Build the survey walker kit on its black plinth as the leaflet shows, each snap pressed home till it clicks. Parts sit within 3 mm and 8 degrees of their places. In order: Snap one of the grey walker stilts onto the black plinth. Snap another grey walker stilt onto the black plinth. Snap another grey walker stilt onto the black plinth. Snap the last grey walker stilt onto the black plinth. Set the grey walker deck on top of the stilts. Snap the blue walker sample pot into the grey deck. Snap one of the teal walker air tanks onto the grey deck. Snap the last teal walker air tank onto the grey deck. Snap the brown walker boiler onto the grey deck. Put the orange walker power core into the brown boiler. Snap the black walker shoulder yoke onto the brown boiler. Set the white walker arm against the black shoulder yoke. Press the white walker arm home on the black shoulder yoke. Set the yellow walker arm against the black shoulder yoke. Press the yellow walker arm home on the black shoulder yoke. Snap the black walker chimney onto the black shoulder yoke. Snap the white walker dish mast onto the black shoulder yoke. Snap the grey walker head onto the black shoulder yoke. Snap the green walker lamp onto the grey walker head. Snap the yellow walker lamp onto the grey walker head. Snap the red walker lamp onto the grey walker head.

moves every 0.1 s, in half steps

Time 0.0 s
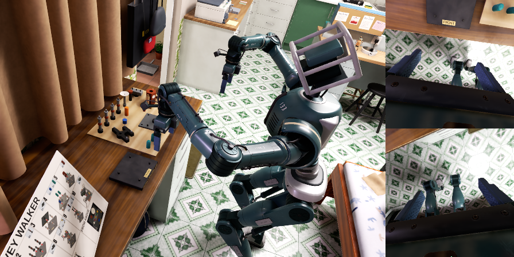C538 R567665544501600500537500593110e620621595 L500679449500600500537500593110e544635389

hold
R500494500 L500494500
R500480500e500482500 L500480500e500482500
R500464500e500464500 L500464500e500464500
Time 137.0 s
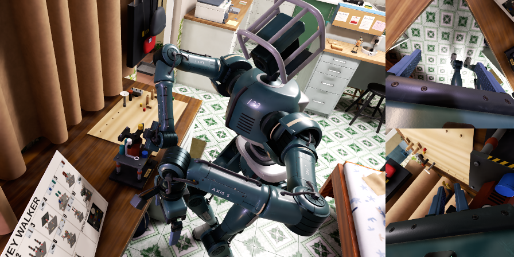C538 R480692473459554574478573435020e495611487 L509663352500600500462500592110e582620339

R503496497
R511484480
R519468464498502499500
R518456468493516497500
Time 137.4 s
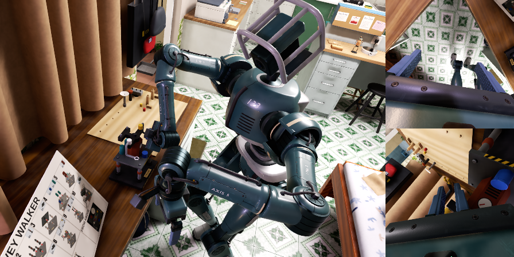C538 R482688469460554574478572434020e496610485 L509663352500600500462500592110e582620339

R512450482483532492500
R508460493475550490500e490478541
R507472498468564492500e484486554
R507478498463570495500e481490565
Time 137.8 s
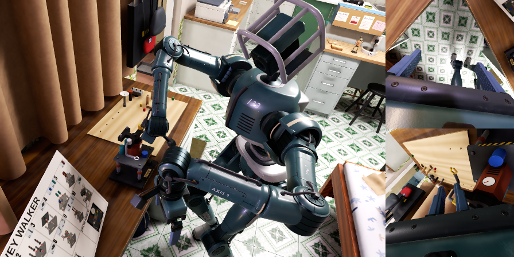C538 R485680467489569571459562433020e494605493 L509663352500600500462500592110e582620339

R505480497462570500500e483488571
R501480496462570505500e488486575
R495480496464570510511e493484579
R490484500465568515500e497484583
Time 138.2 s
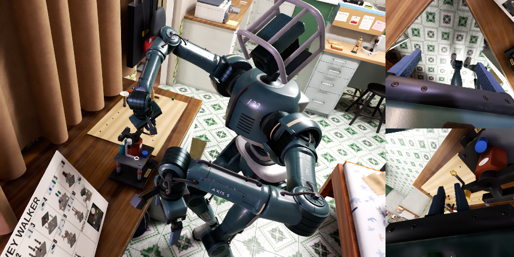C538 R485676466518587546425542449025e491602509 L509663352500600500462500592110e582620339

R484488500466568519500e502484584
R479494501470570522500e508484579
R473498504474570526500e513484573
R472500506479566529500
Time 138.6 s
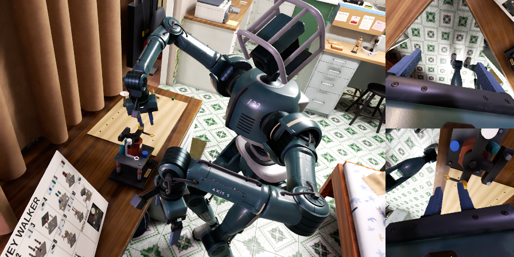C538 R480674466518597515403519488031e493599526 L509663352500600500462500592110e582621339

R472500506482560529500e511498560
R476500504487550526500e508502545
R482502503492538519500e508496525
R490500502497520510500
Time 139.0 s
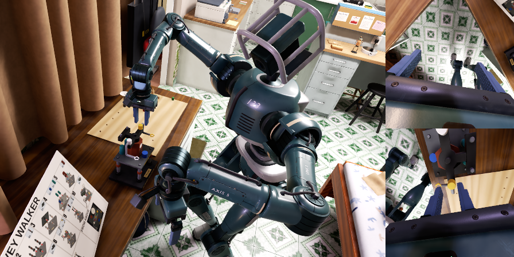C538 R475674467501600501403501524031e495598536 L509663352500600500462500592110e582621339

hold
hold
R500500500500500500500
hold
R500504500
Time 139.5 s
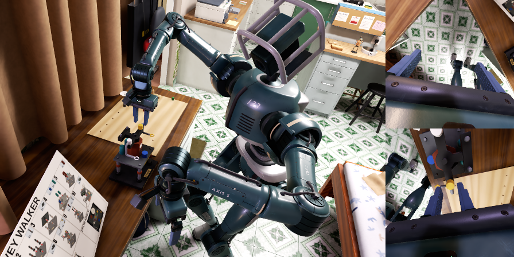C538 R475674467500600500404500527031e495598536 L509663352500600500462500592110e582621339

R499516502503502500500
R499530502503504500500e488518496
R497532500501504498500e487524500
R499524502500502500500e490522502
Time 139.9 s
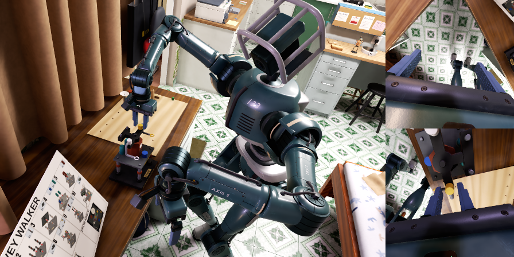C538 R474680468501600502404500529031e494601535 L509663352500600500462500593110e582620339

R500512500e495514503
hold
hold
R500500500500500500470
hold
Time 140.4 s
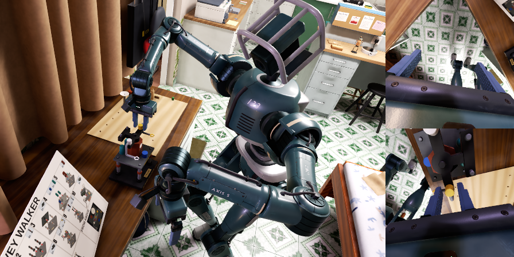C538 R475681468500600502404499529031e493603536 L509663352500600500462500592110e582620339

hold
hold
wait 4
R500502500
R500504500497500500500
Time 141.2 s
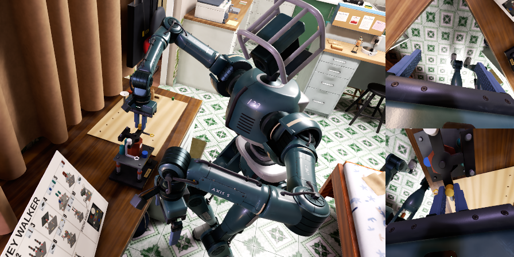C538 R475681468500600502404499529017e493603536 L509663352500600500462500592110e582620339

R500512500
R500520500
R500524500
R500526500
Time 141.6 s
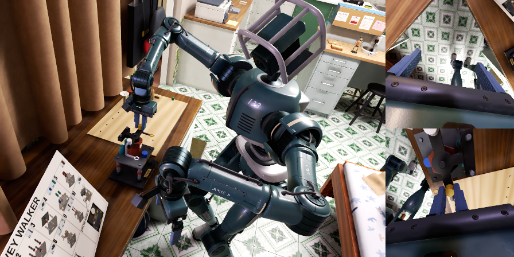C538 R475681468499600500404499529017e493603536 L509663352499600500462500593110e582620339

R500518500
R500508500
R500500500
R500494500
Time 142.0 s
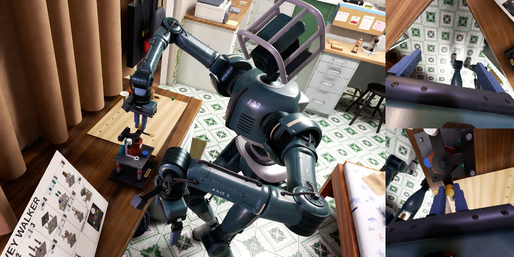C538 R475681468500600501404500529017e493603536 L509663351500600500462500592110e582621339

R500492500
hold
hold
hold
